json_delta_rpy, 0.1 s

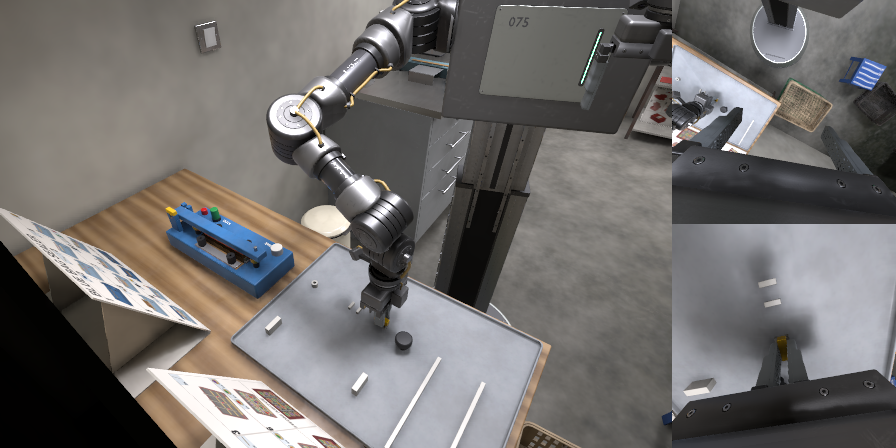R 476 -223 26, 1 0 -100, -94 33 -1, 11. L 296 112 466, 0 0 -100, 0 100 0, 110. Camera 991 -151 714, -73 -24 -64, -30 95 -2

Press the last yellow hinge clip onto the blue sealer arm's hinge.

{"right": {"position": {"x": -1.5, "y": -5.2, "z": 7.5}, "grip": 0.00}}
